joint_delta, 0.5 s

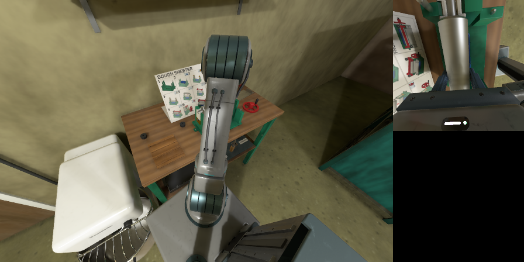R joints 48 24 -1 97 1 60 -131, 395 -381 140, 0 1 -100, -99 14 0, 49. Torso joints 478. Base. Head -38 50. Camera -15 101 635, 51 -40 -76, -62 -78 0

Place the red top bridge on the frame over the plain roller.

R500500500501500499500515 B500500500
